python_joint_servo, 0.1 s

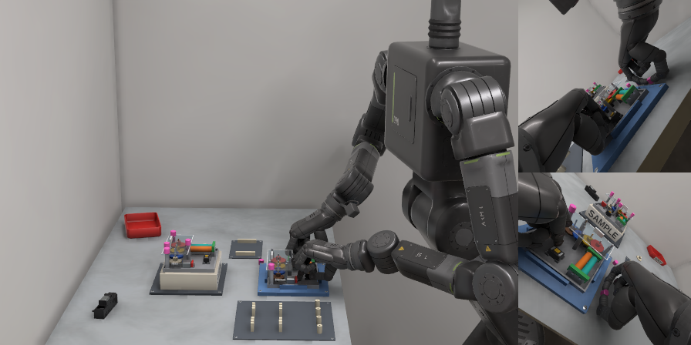R joints -6 53 -58 132 -22 -73 82, 232 -197 0, 7 -1 -100, 99 -8 7, 2, tips 17 34 107, 20 57 109, 7 45 63, -10 43 56, -22 42 51. L joints -11 19 -59 110 -59 -31 57, 266 -66 21, 53 -27 -80, -62 52 -59, 0, tips 21 -44 80, 17 -49 125, 6 -44 74, -10 -40 66, -22 -39 59. Torso joints 358. Base. Camera 615 1689 762, -14 -95 -27, -99 14 0
right.servo_j([-0.105, 0.922, -1.020, 2.309, -0.385, -1.270, 1.429])
right.gripper.move(0.002)
right.move_thumb(0.017, 0.034, 0.107)
right.move_index(0.020, 0.057, 0.109)
right.move_middle(0.007, 0.045, 0.063)
right.move_ring(-0.010, 0.043, 0.056)
right.move_little(-0.022, 0.042, 0.051)
left.servo_j([-0.188, 0.340, -1.025, 1.927, -1.027, -0.538, 0.998])
left.gripper.move(0.000)
left.move_thumb(0.021, -0.044, 0.080)
left.move_index(0.017, -0.049, 0.125)
left.move_middle(0.006, -0.044, 0.074)
left.move_ring(-0.010, -0.040, 0.066)
left.move_little(-0.022, -0.039, 0.059)
torso.move(0.358)
base.move(0.000, 0.000, 0.000)

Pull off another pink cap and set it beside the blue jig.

right.servo_j([-0.105, 0.917, -1.020, 2.298, -0.387, -1.265, 1.431])
right.gripper.move(0.004)
right.move_thumb(0.017, 0.032, 0.107)
right.move_index(0.019, 0.059, 0.109)
right.move_middle(0.007, 0.045, 0.062)
right.move_ring(-0.010, 0.041, 0.056)
right.move_little(-0.022, 0.040, 0.051)
left.servo_j([-0.187, 0.338, -1.023, 1.895, -1.024, -0.538, 1.002])
left.move_index(0.021, -0.030, 0.116)
